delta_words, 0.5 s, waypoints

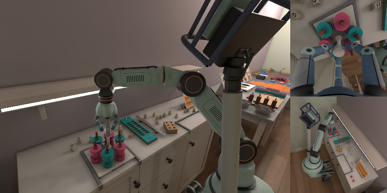R -155 414 571, -1 100 0, 98 1 -20, 40, tips 0 -28 146, 24 14 146, -24 14 147. Base. Camera 573, 2 38 93, 100 -5 0

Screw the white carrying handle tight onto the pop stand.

R up 1 cw 7 close 13t500507500i494496500m507496500 B500500500
